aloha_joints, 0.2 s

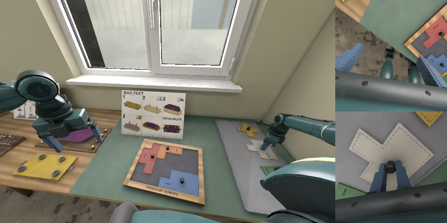R joints 48 79 -78 50 104 -63 -59, 327 -695 27, 0 -1 -100, 43 -90 0, 19. L joints 96 45 -85 107 96 -97 62, 437 181 274, 0 0 -100, 0 -100 0, 110. Torso joints 392. Base. Head -18 36. Camera 112 -27 585, 77 -25 -59, -31 -95 0
[1.667, 0.788, -1.483, 1.865, 1.682, -1.699, 1.088, 1.00, 0.846, 1.373, -1.368, 0.865, 1.811, -1.098, -1.024, 0.17, 0.392, 0.000, 0.000, 0.000, -0.316, 0.629]

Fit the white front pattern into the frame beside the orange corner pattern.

[1.667, 0.788, -1.483, 1.865, 1.682, -1.699, 1.088, 1.00, 0.846, 1.373, -1.368, 0.864, 1.810, -1.098, -1.024, 0.00, 0.392, 0.000, 0.000, 0.000, -0.315, 0.629]
